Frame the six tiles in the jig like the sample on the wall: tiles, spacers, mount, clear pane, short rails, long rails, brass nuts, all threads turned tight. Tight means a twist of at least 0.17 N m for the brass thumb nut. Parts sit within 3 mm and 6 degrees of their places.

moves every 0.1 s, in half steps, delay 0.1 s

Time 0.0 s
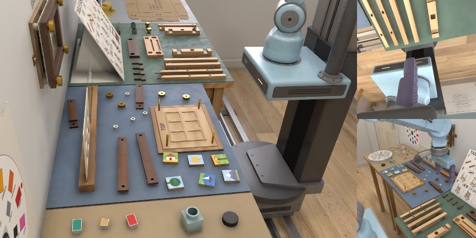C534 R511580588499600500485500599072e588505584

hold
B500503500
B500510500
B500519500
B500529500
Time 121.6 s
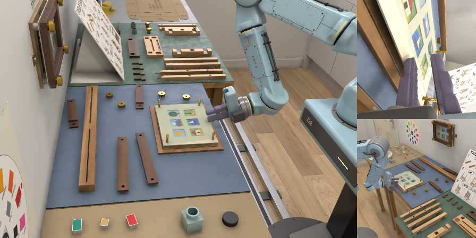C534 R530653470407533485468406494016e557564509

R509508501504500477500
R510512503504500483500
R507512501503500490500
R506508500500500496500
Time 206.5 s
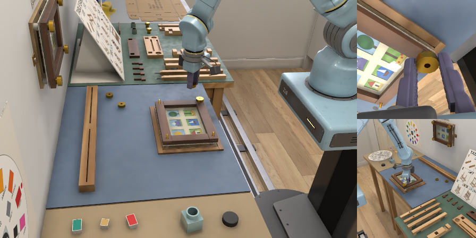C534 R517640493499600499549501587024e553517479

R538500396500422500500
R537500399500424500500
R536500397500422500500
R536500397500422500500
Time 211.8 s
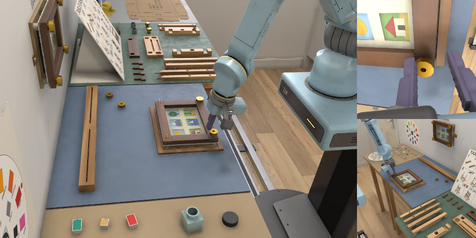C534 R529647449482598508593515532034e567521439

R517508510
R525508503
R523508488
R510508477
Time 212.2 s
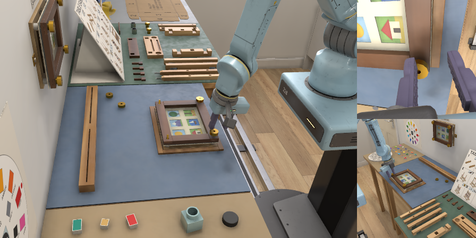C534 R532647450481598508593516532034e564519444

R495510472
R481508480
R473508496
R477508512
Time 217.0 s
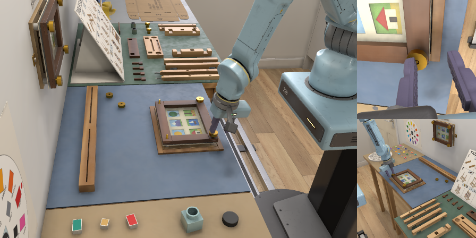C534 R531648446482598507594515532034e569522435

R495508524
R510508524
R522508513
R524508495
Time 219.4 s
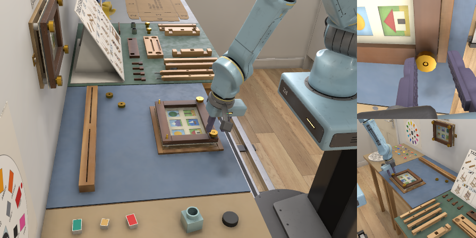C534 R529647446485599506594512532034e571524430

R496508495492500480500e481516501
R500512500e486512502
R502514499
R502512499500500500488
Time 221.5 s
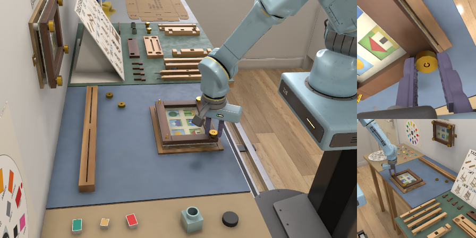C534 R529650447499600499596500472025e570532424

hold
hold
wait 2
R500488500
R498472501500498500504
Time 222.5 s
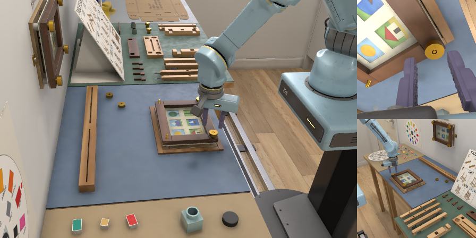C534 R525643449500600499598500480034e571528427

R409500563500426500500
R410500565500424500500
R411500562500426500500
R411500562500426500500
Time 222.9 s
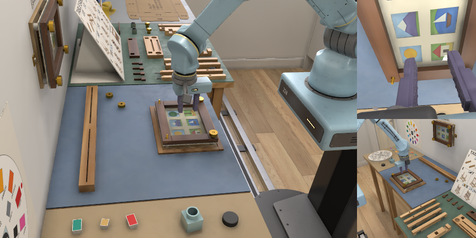C534 R507641463500600499594500533034e557529442

R410500565500424500500e444528570
R411500564498426501500e449532570
R411502562499426503500
R411502562501426502500
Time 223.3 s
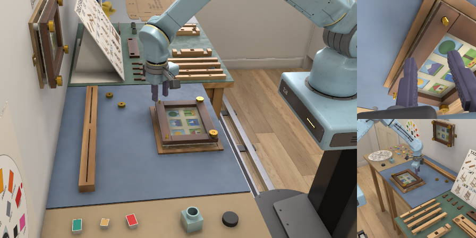C534 R488641477500600499562500579034e544535458

R411500562500424500500
R411500562500426500500
R416502560499430503500
R420502554499434503500
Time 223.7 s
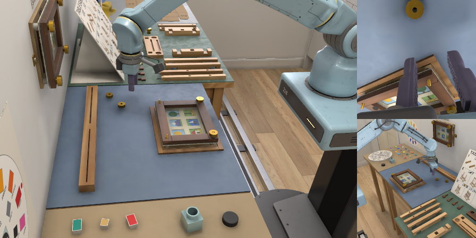C534 R468641491500600500509500600034e534546475

R429516548498442501500
R442534538500452500500
R464546523501468502500
R482546509501486502500
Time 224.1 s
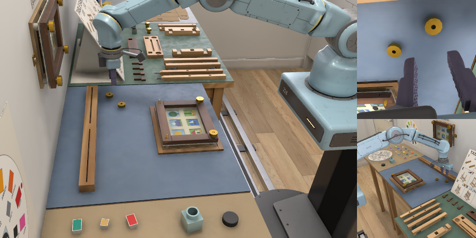C534 R453644502500600500466500594034e528564489

R494532500498496501500
hold
R499502498
hold
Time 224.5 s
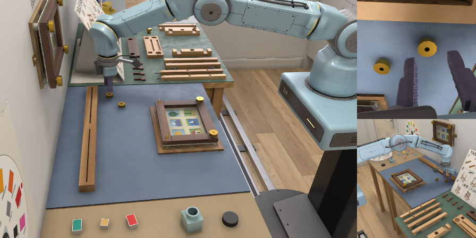C534 R450651503499600499459500591034e526572491

hold
hold
R502518499
R502536499502500499500
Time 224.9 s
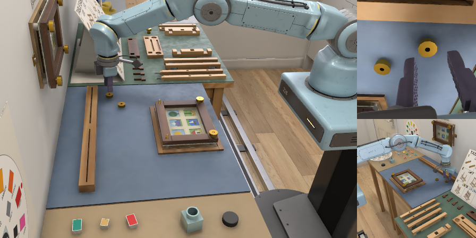C534 R450651503499600499460500591034e526572491

R500538500
R498524501
R499514503
R499504503
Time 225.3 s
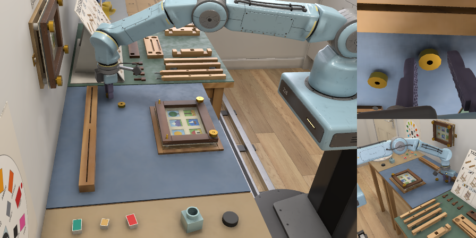C534 R450658503500600500459500591034e526577491

R499500503
R501500502500500500487
hold
hold
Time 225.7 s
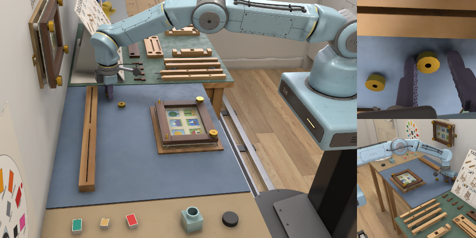C534 R450658504499600500459500591034e526578492

hold
R500500500500500500496
hold
hold
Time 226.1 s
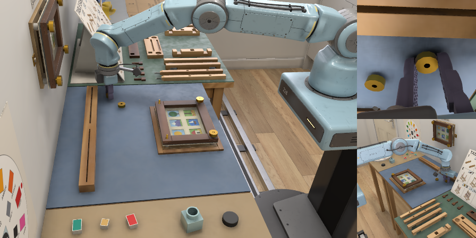C534 R450658504499600500459500591023e526578492

R502470499
R506438498500496500500
R517424493501486502500
R532432487500476500500
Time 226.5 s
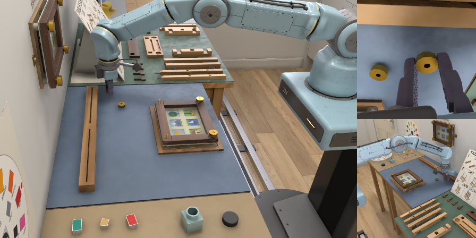C534 R451652504499600500459499591023e526572491

R552444479500462500500
R571458473500450500500
R585476470500440500500
R590492468499434498500e539416491
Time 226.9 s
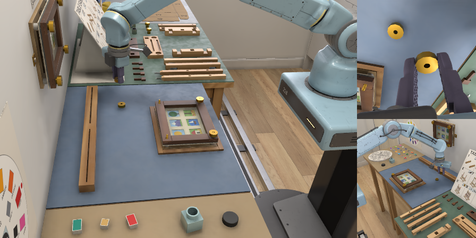C534 R462640499498600500435499576023e532549489

R594500466501432497500e538428493
R595500464502432499500e538436502
R592502467500434500500e537444507
R587504469499438498500
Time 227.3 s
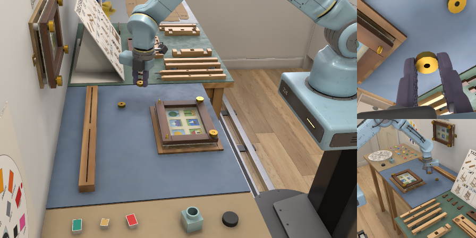C534 R482639492498600501406498535023e541532488

R558514479499458498500
R530526490500480500500
R508522499500494500500
R502510499
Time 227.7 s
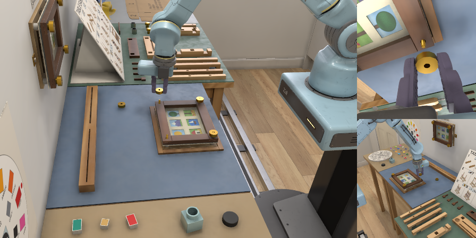C534 R495642487498600500400498502023e545527489

hold
hold
hold
R498502501
R498508501
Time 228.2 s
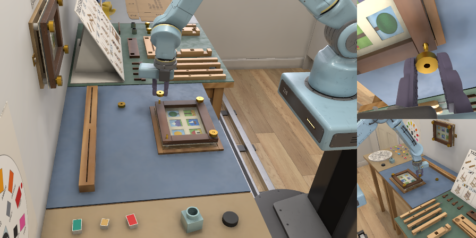C534 R495643487498600500400498502023e544527489

R500512500
R500512500
R500510500
R499510498
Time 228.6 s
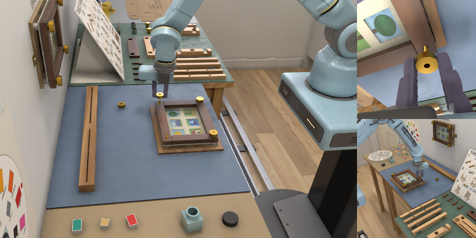C534 R495645487498600500400498502023e543529489

R499510498
R500512500
R500512500
R500512500
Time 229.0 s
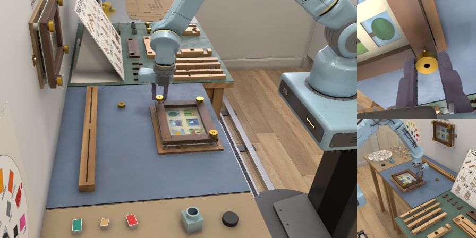C534 R495648487498600500400498502023e542530489

hold
hold
R501502497499524498500
R500500494499550498500
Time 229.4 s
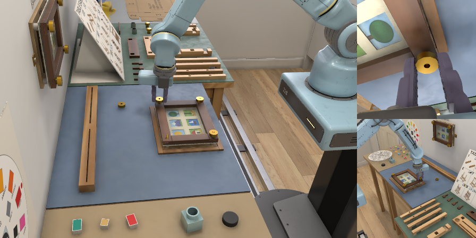C534 R495649487498600500400498502023e542531489

R499500492499572498500
R498500490500586500500
R496500491500594500500
R494500491500594500500
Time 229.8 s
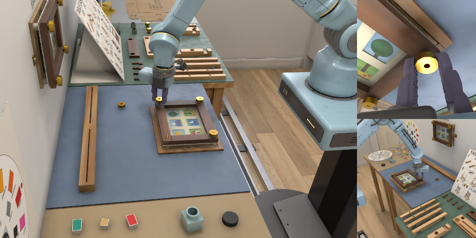C534 R495649485499600500414499550023e542532482

R493500492500596500500e499510451
R491500495499596498500e499514451
R492500497500596500500
R490500497500594500500
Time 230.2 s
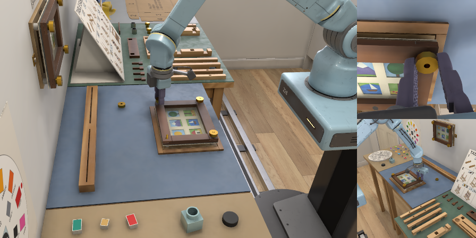C534 R493649484499600500468500595023e541534472

R493500499500582500500
R494500500500568500500
R496500500498548501500
R497500499500530500511
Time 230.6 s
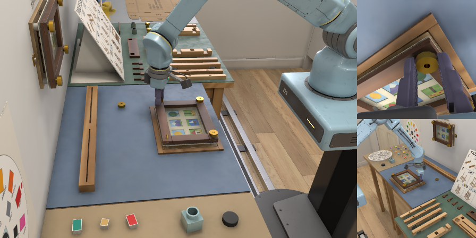C534 R491649484499600500530500595023e541537465

R497500499500514500500
R499498496
R500490500
R498484501499498503500
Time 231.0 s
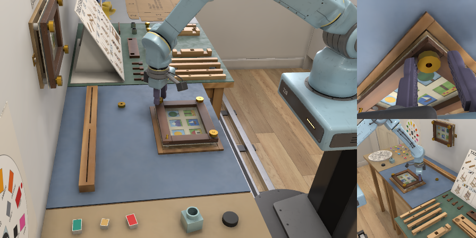C534 R491649483499600500544501590034e541538463

R489486511491498521500
R483490522486500536500
R489494522492502527500
R499500507497500510500
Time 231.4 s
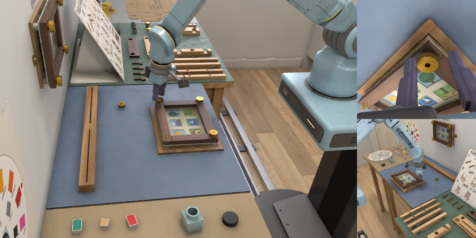C534 R489646486485599495542512590034e543532472

R502506499
R501506502
R499506503
R498508505
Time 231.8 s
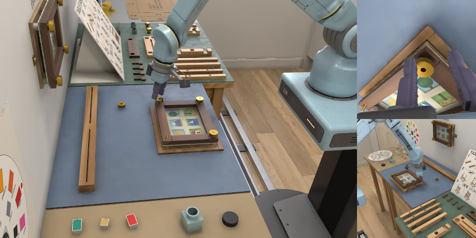C534 R488647487480598493542514590034e543530476

R502508514
R509508522
R519508516
R525510503
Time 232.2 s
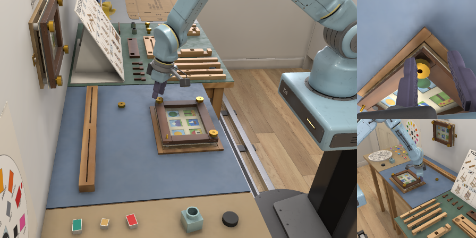C534 R489647489480598493542515590034e543530478

R520510485
R509510475
R494510474
R481510484
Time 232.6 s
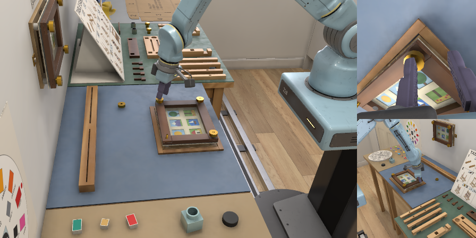C534 R492647487480598494542515590034e544529478

R476510499
R479510513
R494508522
R508508525
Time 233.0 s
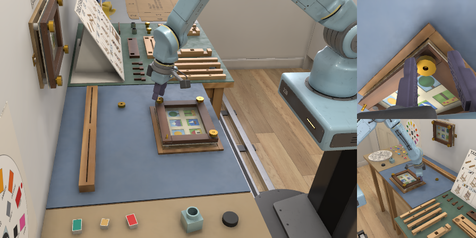C534 R488647487481598493542514590034e543531476

R522508517
R527510502
R522510485e502498488
R509510475
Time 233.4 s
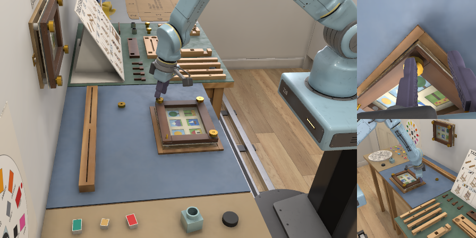C534 R491647489480598493542515590034e544529480

R494510474
R480510482
R476510499
R479508513
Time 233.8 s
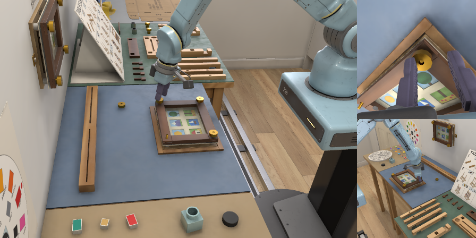C534 R490647486480598494542514590034e544530475

R494508522
R508508525
R521508515
R526508500
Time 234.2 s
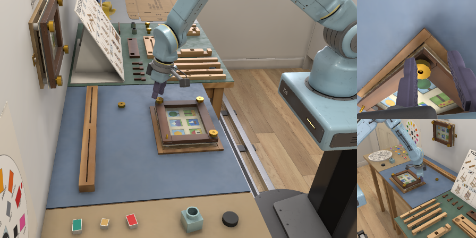C534 R489647489480598493542515590034e543530478

R522510485
R509510475
R492508475
R479508480
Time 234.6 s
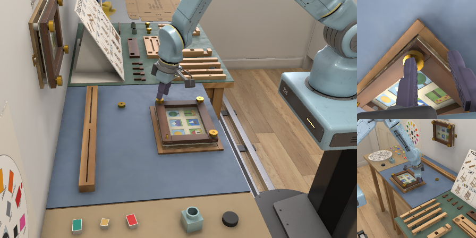C534 R492647488480598494542514590034e544529478

R476508499
R480508515
R493508525
R508508525
